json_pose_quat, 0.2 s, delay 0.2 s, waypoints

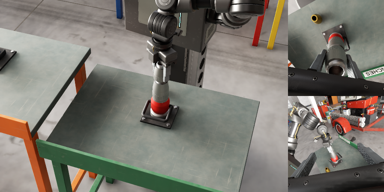R 403 -163 467, 34 88 -32, 93 -36 -1, 110. L 425 137 209, 0 0 -100, 46 89 0, 50. Camera 1477 622 1229, -63 -33 -70, -46 89 0
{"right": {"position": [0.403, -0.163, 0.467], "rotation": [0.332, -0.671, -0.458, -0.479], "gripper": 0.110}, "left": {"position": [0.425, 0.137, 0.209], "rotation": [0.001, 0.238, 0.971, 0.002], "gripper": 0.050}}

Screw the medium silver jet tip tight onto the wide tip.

{"right": {"position": [0.402, -0.163, 0.467]}, "left": {"position": [0.425, 0.137, 0.203], "rotation": [0.001, 0.492, 0.871, 0.000], "gripper": 0.040}}
